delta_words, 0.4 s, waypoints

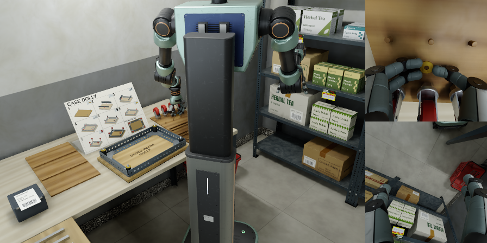R 572 673 1610, 0 100 0, -94 0 34, 126, tips 0 -75 146, 12 74 147, -12 74 147. L -86 887 1809, 0 100 0, -80 0 -59, 15, tips 0 18 130, 12 -14 131, -12 -13 131. Base. Camera 895, -3 46 89, 100 6 0

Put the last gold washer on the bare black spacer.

R away 1 tipaway 0t500500500i500500500m500500500 L left 1 up 14 near 4 tipaway 0 close 15t500496498i500503498m500502498 B500500500
